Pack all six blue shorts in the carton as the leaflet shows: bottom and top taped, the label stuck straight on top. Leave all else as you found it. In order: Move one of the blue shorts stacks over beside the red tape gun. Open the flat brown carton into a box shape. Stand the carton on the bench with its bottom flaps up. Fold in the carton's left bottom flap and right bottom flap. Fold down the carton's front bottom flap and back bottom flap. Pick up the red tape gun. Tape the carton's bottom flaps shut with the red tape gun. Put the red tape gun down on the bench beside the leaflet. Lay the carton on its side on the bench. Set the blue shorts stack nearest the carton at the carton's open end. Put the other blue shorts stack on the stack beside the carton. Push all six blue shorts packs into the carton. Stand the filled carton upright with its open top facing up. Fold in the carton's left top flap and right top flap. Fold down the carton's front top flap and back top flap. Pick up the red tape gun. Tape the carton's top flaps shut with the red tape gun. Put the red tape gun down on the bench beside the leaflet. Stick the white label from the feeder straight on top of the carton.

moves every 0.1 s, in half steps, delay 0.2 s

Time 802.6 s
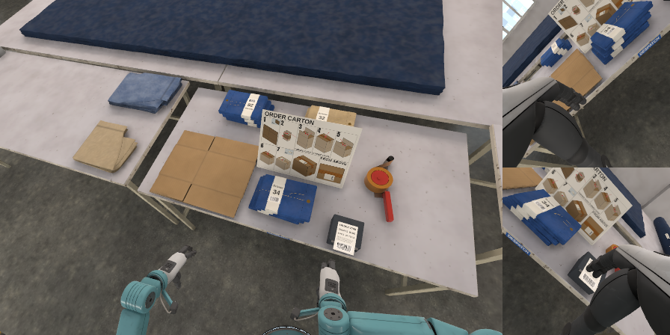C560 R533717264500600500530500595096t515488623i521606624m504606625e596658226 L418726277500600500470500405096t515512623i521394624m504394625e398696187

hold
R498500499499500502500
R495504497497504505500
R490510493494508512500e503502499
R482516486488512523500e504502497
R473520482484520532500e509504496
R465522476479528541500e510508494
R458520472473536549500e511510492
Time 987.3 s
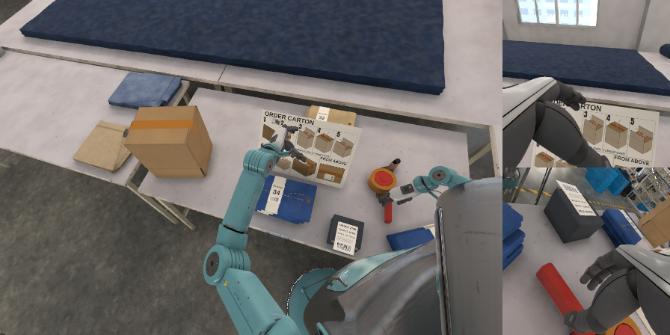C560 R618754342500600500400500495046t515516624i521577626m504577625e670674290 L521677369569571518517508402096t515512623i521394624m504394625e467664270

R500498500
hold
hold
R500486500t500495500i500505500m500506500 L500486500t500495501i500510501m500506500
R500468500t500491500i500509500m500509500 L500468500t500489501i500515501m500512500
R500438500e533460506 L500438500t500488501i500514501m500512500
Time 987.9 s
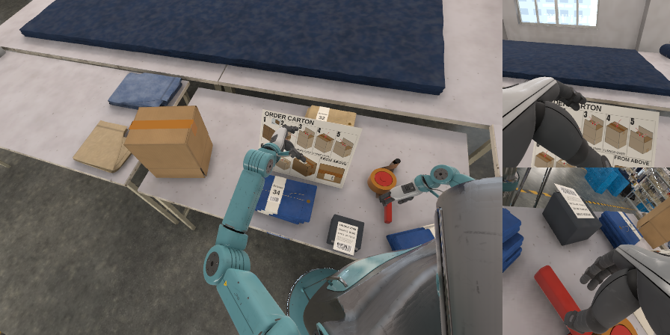C560 R618753342500600500400500495046t515516624i521577626m504577625e671674290 L521677369569571517517508402096t515512623i521395624m504394625e467664270

R500412500e541446507 L500412500t500487500i500505500m500512500
R500394500 L500392500t500494500i500505500m500505500
R498388499 L500386500t500494500i500504500m500505500
R499392497 L500390500t500496500i500502500m500501500
R500402500 L502402501t500487500i500506500m500505500
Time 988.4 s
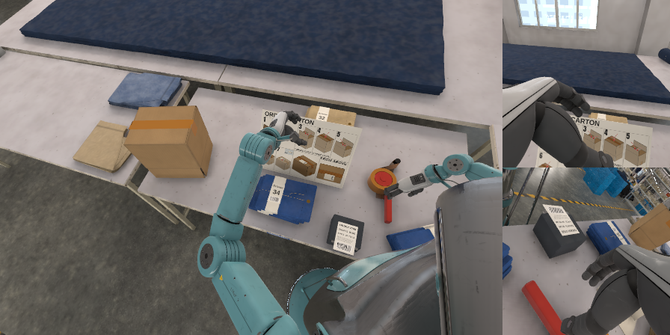C560 R618729342500600501400500495063t515508624i521586626m504586625e681660291 L521652369569571518517508402070t515496624i521412625m504410625e465653276

R500428500 L500426500t500498500i500501500m500501500
R500454500 L500454500m500502500
R500480500 L500480500
hold
R500500500 L500500500
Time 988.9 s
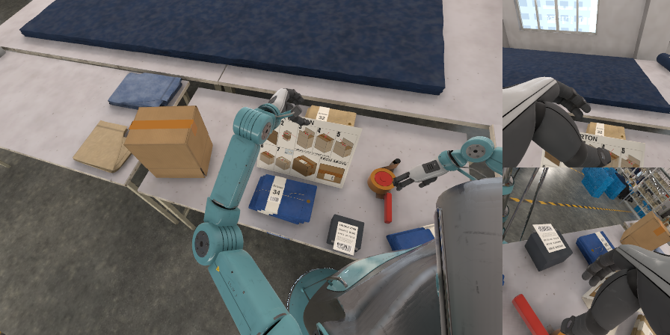C560 R618712342500600500400500495063t515508624i521586626m504586625e684653291 L521636369569571517517508402063t515491624i521414625m504413625e465644281

Lt500501500
hold
hold
hold
L497500501
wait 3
B501501500
B502504498
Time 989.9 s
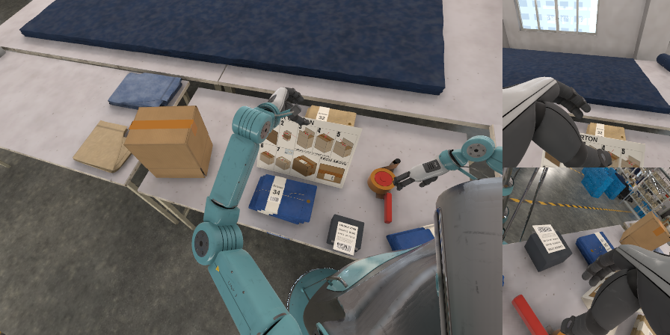C560 R618712342500600500400500495063t515508624i521586626m504586625e684653291 L520635369569571518517508402064t515492624i521414625m504414625e465644281

B505509496
B508514494
B510519493
L497502501 B513524491
B515528489
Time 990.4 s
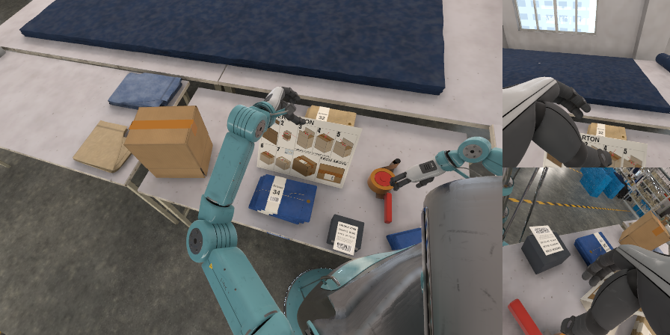C560 R614712342500600500400500496063t515508624i521586626m504586625e681653290 L517635370569571517515508402064t515492624i521414625m504414625e461644282

B518531487
B520535486
B522539484
B524543482
B526546481
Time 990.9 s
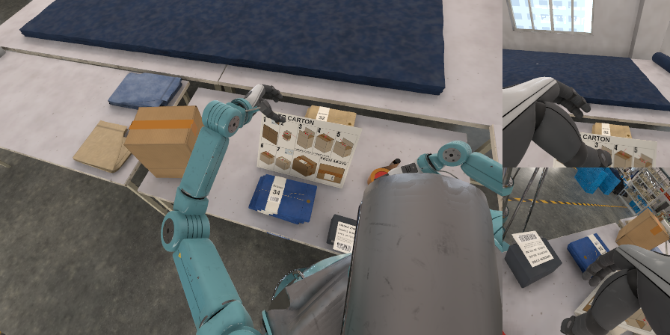C560 R597712340500600500400500502063t515508624i521586626m504586625e660653285 L502636374570571513510508401064t515492624i521414625m504414625e440644289

B528549480
B529552479
B531554478
B532556477
L499500502 B533558477
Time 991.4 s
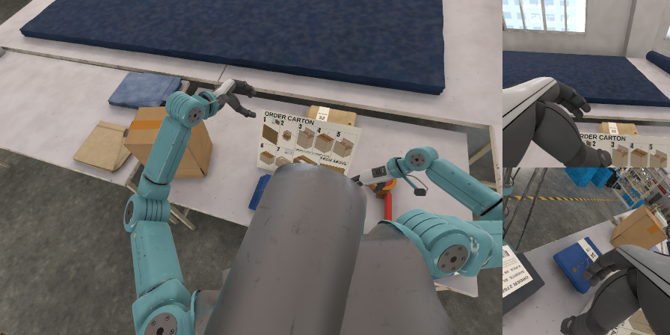C560 R572712340500600500400500510063t515508624i521586626m504586625e630653279 L480636381570571507502508400064t515492624i521414625m504414625e412644302

B534560476
B535561475
B535562475
B536562475
B536562474
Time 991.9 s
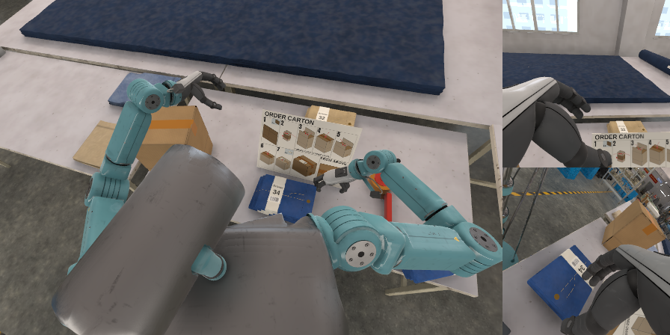C560 R546712342500600500402500518063t515508624i521586626m504586625e602653277 L457636390571571501493508401064t515492624i521414625m504414625e386644316

B536562474
B535562475
B534561476
B534560476
B533558476
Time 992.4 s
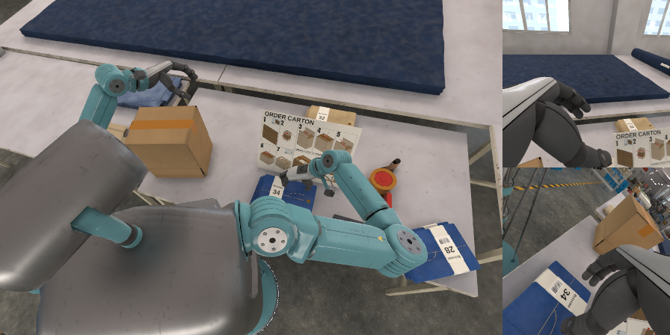C560 R513712347500600500404500529063t515508624i521586626m504586625e558653277 L430636405570571493483508402064t515492624i521414625m504414625e348644341

B532556477
B531554478
B529551479
B527548481
B525545482
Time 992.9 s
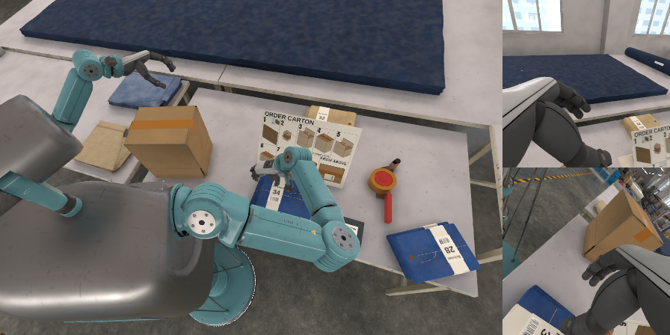C560 R489712353500600500407500537063t515508624i521586626m504586625e531653279 L411636418570571488475508404064t515492624i521414625m504414625e326644358

B524542483
B522539484
B519535486
B517530488
B515526489
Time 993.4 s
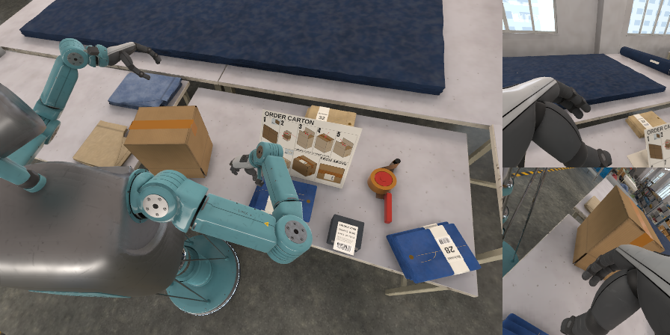C560 R467712361500600500410500543063t515508624i521586626m504586625e502653284 L395636431569571483468508406064t515492624i521414625m504414625e304644380

B512522491
B509518493
B507513495
B505508497
hold
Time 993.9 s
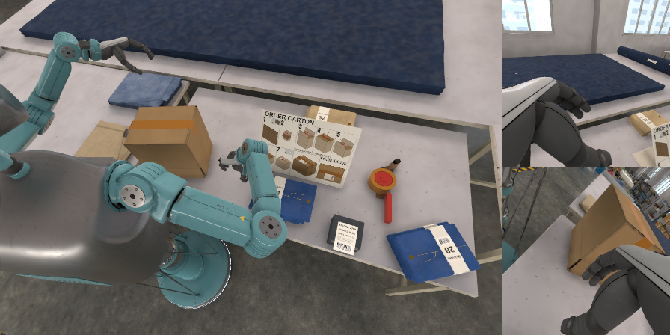C560 R459712364500600500411500546063t515508624i521586626m504586625e491653287 L388636437568571480465508407064t515492624i521414625m504414625e296644388

hold
hold
hold
hold
hold
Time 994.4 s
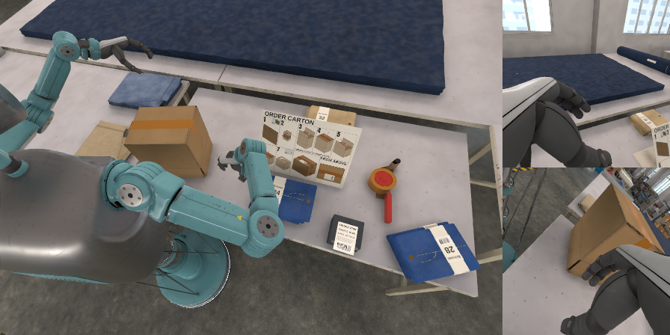C560 R458712365500600500411500546063t515508624i521586626m504586625e489653287 L388635437568571480465508407064t515492624i521414625m504414625e295644390

hold
hold
R500502500 L500502500
R500510500e494520499 L500510500e504516500
R500522500e490542497 L500524500e509534500
R500536500e490554497 L501538503e510550503
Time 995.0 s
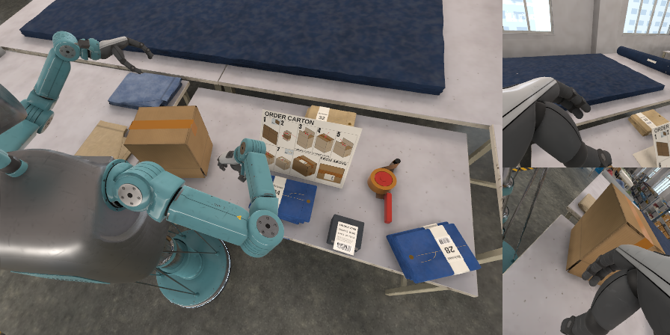C560 R458712365500600500411500546063t515508624i521586626m504586625e489653287 L387636438568571480465508407064t515492624i521414625m504414625e295644390

R500546500e489560499 L501546503e510558503
R500556500e488562501 L500556500e508564502
R500552500e490556502 L500554500e505560503
R500546500e493552501 L500548500e504552504
R500542500e495548502 L500542500e504548506
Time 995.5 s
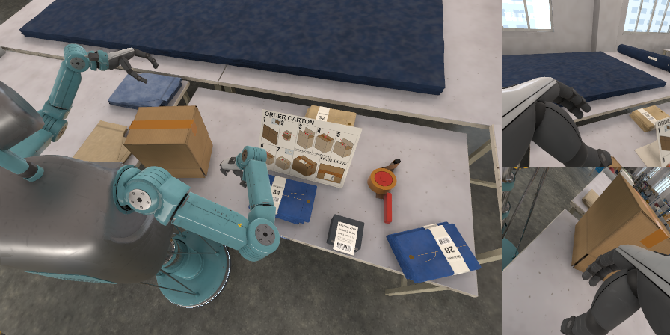C560 R458725365500600500411500546063t515508624i521586626m504586625e486670287 L388649438568571480465508407064t515492624i521414625m504414625e297660390

R500542500e495548502 L499542502e504550506
R500542500e495548502 L499540502e505550507
R500542500e495548502 L500542500e505550507
R500542500e495548502 L501542498e504550506
R500540500e495548502 L501542498e504550506
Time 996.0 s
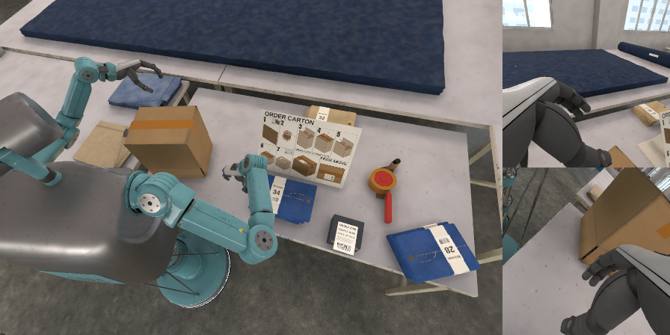C560 R458736365500600500411500546063t515508624i521586626m504586625e485680287 L387660438568571480465508407064t515492624i521414625m504414625e298671391

R500540500e495546502 L500540500e505550507
R500542500e493546501 L500540500e505550507
R500538500e493546501 L501536498e504546509
R500528500e494544499 L501526498e507542513
R500514500e496530500 L498514499e507526508
